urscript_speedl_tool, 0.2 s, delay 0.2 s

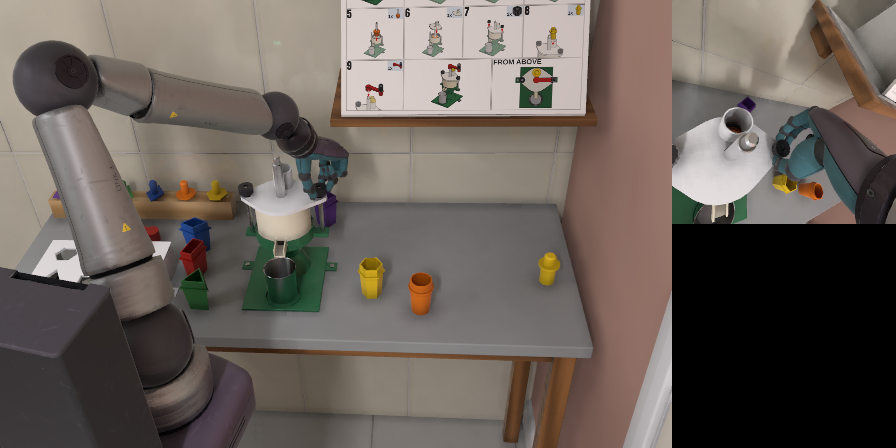R -72 756 1101, -1 100 -1, 60 2 80, 21, tips 14 28 124, 24 64 126, 7 64 125, -10 41 65, -21 39 58. Base. Camera 952, -3 61 79, 100 5 0

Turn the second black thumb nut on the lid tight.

speedl(in_tool([0.002, -0.001, -0.002, -0.01, -0.01, 1.78]), a=5)
rq_move(240)
set_thumb([0.000, 0.000, 0.000])
set_index([0.000, 0.000, 0.000])
set_middle([0.000, 0.000, 0.000])
set_ring([0.000, 0.000, -0.005])
set_little([0.002, 0.000, -0.006])
set_base([0.000, 0.000, 0.00])
